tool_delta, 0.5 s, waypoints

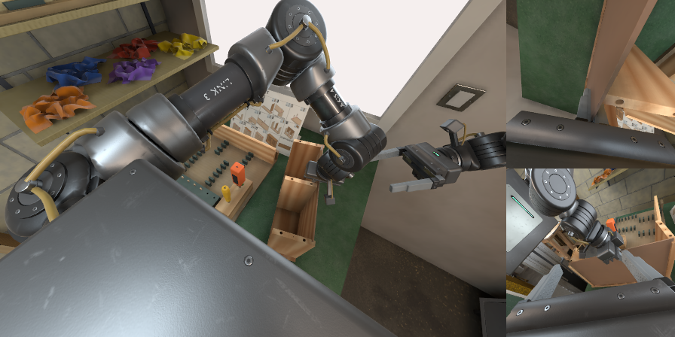R 339 366 244, -94 34 -2, 8 27 96, 110. L 230 533 317, 10 94 32, -95 0 30, 3. Base. Head 34 55. Camera 762, 0 82 57, 100 0 0

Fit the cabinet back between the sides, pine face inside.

R500500501500500500500 L503499510500501501497 B500500499
